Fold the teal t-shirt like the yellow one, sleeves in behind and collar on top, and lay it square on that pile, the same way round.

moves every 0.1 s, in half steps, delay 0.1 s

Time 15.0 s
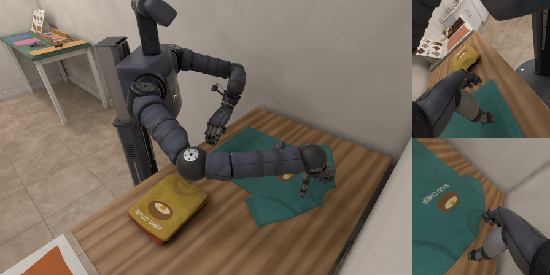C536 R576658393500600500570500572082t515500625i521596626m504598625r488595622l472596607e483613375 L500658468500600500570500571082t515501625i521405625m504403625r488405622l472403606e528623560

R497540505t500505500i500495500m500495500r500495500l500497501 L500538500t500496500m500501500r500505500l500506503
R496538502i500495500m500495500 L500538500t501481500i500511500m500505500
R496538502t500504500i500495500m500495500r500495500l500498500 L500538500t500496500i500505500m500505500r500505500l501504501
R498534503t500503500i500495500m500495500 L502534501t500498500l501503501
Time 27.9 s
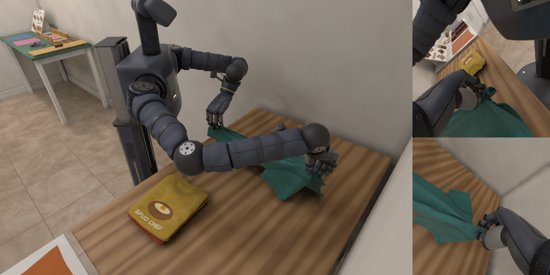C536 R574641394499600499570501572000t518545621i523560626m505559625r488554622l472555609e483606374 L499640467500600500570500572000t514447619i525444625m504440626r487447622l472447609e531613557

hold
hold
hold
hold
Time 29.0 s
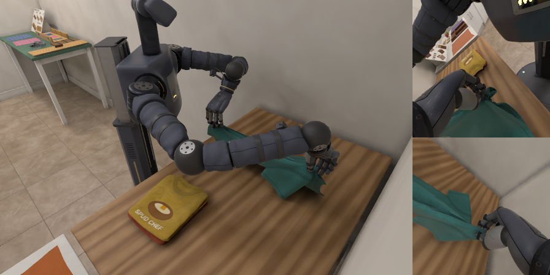C536 R574640394499600499570501572000t518545621i523560626m505559625r488554622l472555609e483606374 L499639467501600500570499572000t514447619i525444625m504440626r487447622l472447609e531612556

R497484498 L497486498
R495482497 L497482498
R496478495 L495478497
R496476495 L495474497
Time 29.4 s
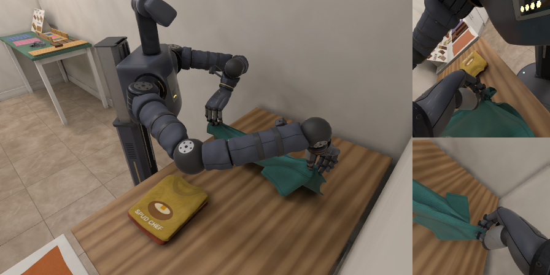C536 R574636393499600499570501572000t518545621i523560626m505559625r488554622l472555609e482604373 L499636466501600500570499572000t514447619i525444625m504440626r487447622l472447609e532610555

R493472496 L494472494
R493466496 L494468494
R493462493 L493464493
R493462493 L492462494
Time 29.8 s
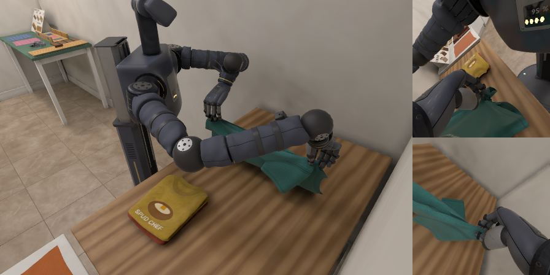C536 R572630392500600499570501572000t518545621i523560626m505559625r488554622l472555609e482602373 L498629465501600500570499572000t514447619i525444625m504440626r487447622l472447609e532607553

R493460493 L492462494
R493460493 L493460493
R493460493502500501500 L493460493
R493460493 L491460492499500502500
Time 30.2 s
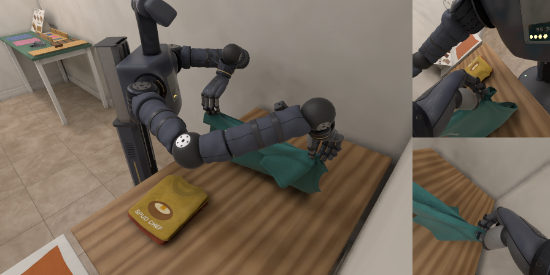C536 R571621390500600499570501572000t518545621i523560626m505559625r488554622l472555609e482599373 L496621463501600500570499572000t514447619i525444625m504440626r487447622l472447609e532602549

R491460492500500500500 L491460492
R491458492e499490502 L493462493e499468487
R493458493 L492462494
R492460494e499474502 L492460494
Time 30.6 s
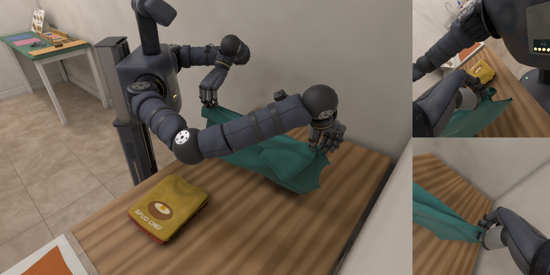C536 R569612388500600500570500572000t518545621i523560626m505559625r488554622l472555609e483596373 L494612461500600500570500572000t514447619i525444625m504440626r487447622l472447609e532596546

R493462493e493472500 L493460493
R491460492 L493460493
R491460492 L491460492
R493460493 L490462493
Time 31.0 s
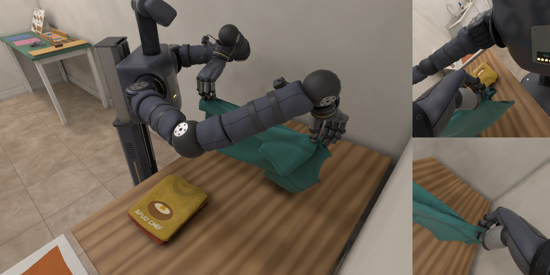C536 R567604387499600500570501572000t518545621i523560626m505559625r488554622l472555609e483591374 L493603460500600500570500572000t514447619i525444625m504440626r487447622l472447609e532590543

R493460493 L493462493
R493460493500500500500 L493462493
R493462493 L492464494
R493466496 L493466496e492460497
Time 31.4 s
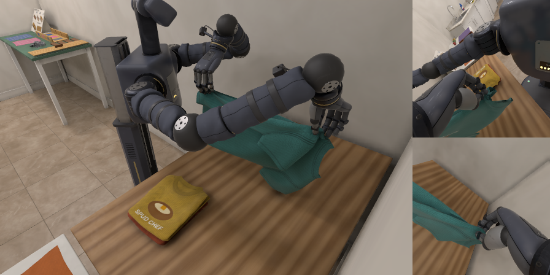C536 R566595385500600500570500572000t518545621i523560626m505559625r488554622l472555609e484586375 L491595458500600500570500571000t514447619i525444625m504440626r487447622l472447609e531585540

R493470496 L493470496e492458502
R495472497 L495474497e492462502
R496476495500500500500 L495478497e493470500
R498480496 L498480496e493472500
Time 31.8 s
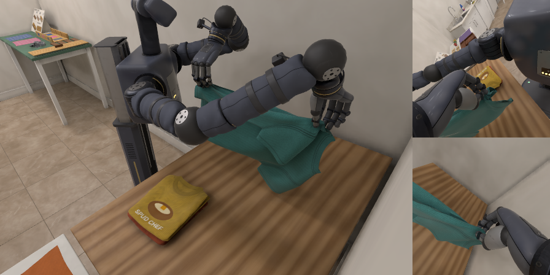C536 R564589384500600500570500572000t518545621i523560626m505559625r488554622l472555609e485583376 L490589457500600500570500571000t514447619i525444625m504440626r487447622l472447609e529577539

R497486498 L498484496e493476503
R497488498 L497488498e495480504
L498492499e496488502
R500494500
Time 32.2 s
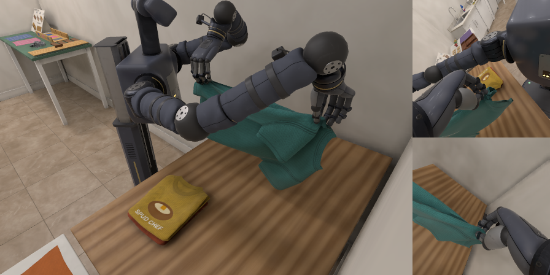C536 R564585383500600500570500572000t518545621i523560626m505559625r488554622l472555609e486580377 L489586456500600500570500571000t514447619i525444625m504440626r487447622l472447609e528572540

L500498500
hold
hold
L499500502
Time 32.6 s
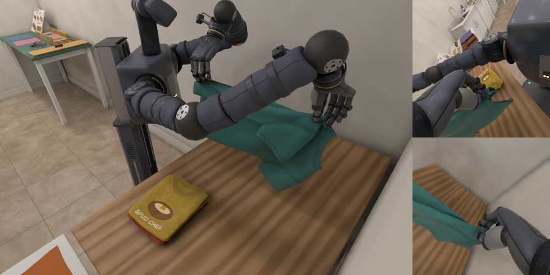C536 R564585383500600500570500572000t518545621i523560626m505559625r488554622l472555609e486580378 L489585456500600500570500571000t514447619i525444625m504440626r487447622l472447609e527571540

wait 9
R499500502 L499500502
R501502503 L501502503
R502506504 L502506504
R503510507 L503510507
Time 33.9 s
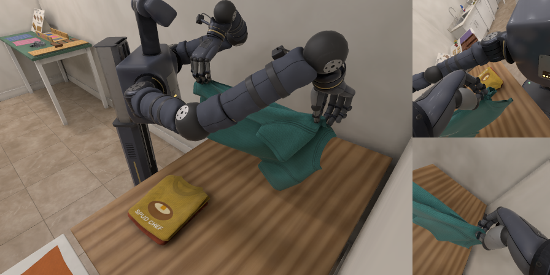C536 R564586383500600500570500572000t518545621i523560626m505559625r488554622l472555609e486580378 L489586456500600500570500571000t514447619i525444625m504440626r487447622l472447609e527571540

R504512508 L504512508
R506514509 L505514511
R507518512 L506518513
R507522514 L507522514
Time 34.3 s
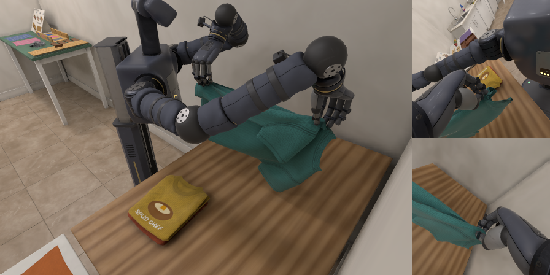C536 R565589385500600500570500572000t518545621i523560626m505559625r488554622l472555609e486582377 L490589458500600500570500572000t514447619i525444625m504440626r487447622l472447609e528573542

R510524517501500498500 L510526517
R511528519 L511528519
R513528521 L513528521
R513528521 L514528522
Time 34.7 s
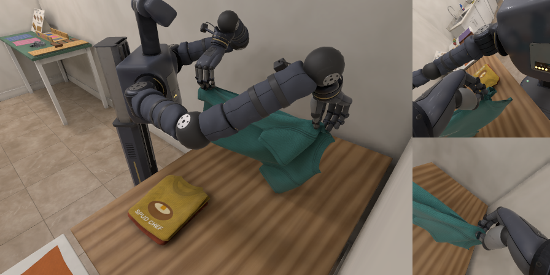C536 R567595389500600500570500572000t518545621i523560626m505559625r488554622l472555609e486586376 L493595462500600500570500572000t514447619i525444625m504440626r487447622l472447609e530578546

R514528522 L514528522e505516528
R516528523 L514528522
R515528524 L513528523
R516528523 L515526524
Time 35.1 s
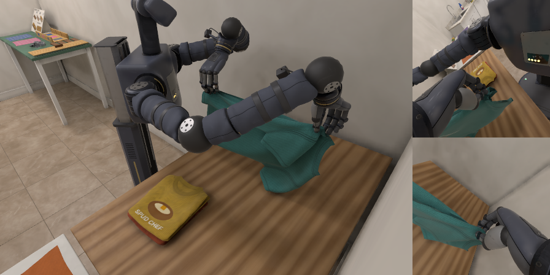C536 R571601394500600500570500572000t518545621i523560626m505559625r488554622l472555609e487589377 L496601466500600500570500572000t514447619i525444625m504440626r487447622l472447609e531582552

R516526523 L516526523
R516526523 L516528523
R516526523 L515526524
R517528526e507504504 L518526524
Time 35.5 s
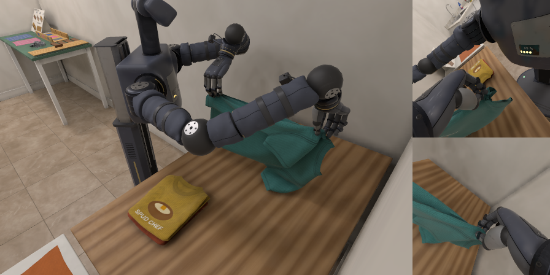C536 R574607398500600500570500572000t518545621i523560626m505559625r488554622l472555609e489592378 L499607472500600500570500571000t514447619i525444625m504440626r487447622l472447609e532587558

R517526526e508504506 L518526524
R518524524 L518526524
R518524524 L517524526
R518524524 L517524526
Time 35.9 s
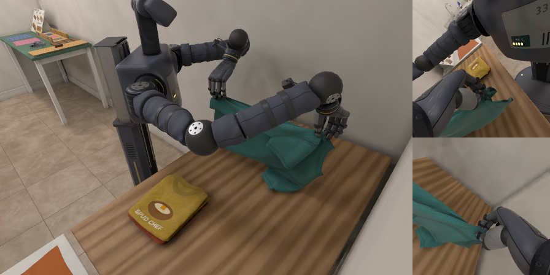C536 R578613404500600500570499572000t518545621i523560626m505559625r488554622l472555609e491594379 L503613477500600500570500572000t514447619i525444625m504440626r487447622l472447609e532592564

R518524524 L518524524
R518524524 L518524524
R518524524 L519524525
R519524525 L519524525e493510532
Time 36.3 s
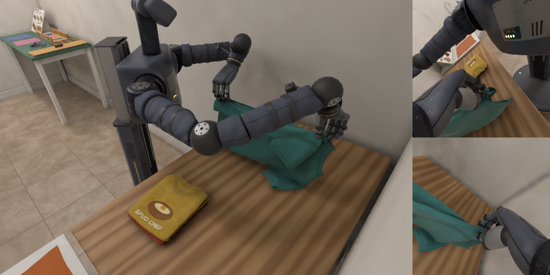C536 R582618409500600500570500572000t518545621i523560626m505559625r488554622l472555609e494596382 L507618482500600500570500572000t514447619i525444625m504440626r487447622l472447609e531597570

R519522525 L519522525e493508529
R519520525 L518520527
R519520525 L517522526
R519522525 L519522525
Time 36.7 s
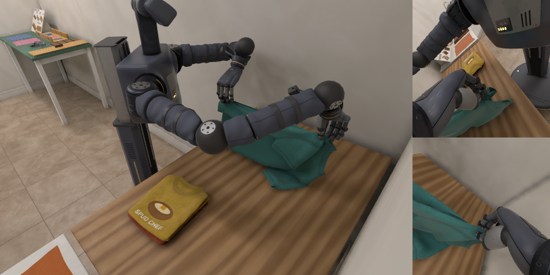C536 R587623414500600500570500572000t518545621i523560626m505559625r488554622l472555609e497598385 L512623488500600500570500572000t514447619i525444625m504440626r487447622l472447609e530600576

R519522525 L519520525
R519522525 L519520525
R519520525 L521520526
R521520526 L521522526
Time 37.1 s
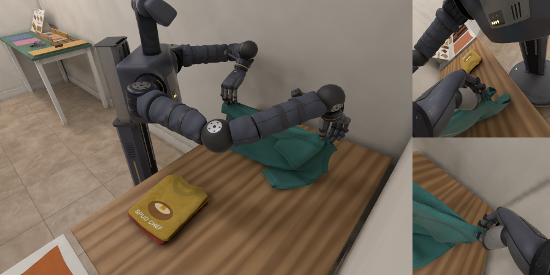C536 R591628420500600500570500572000t518545621i523560626m505559625r488554622l472555609e501600389 L516628493500600500570500572000t514447619i525444625m504440626r487447622l472447609e528603582

R521520526 L521520526
R521520526 L521518526
R521518526 L521518526
R520518523 L519518525
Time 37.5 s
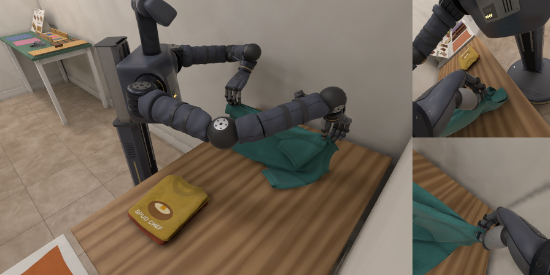C536 R596632426500600500570500572000t518545621i523560626m505559625r488554622l472555609e505601394 L521632499500600500570500572000t514447619i525444625m504440626r487447622l472447609e525606587

R519514522 L519516522
R517512521 L517514518
R515510517 L515512517
R513510513 L512510515
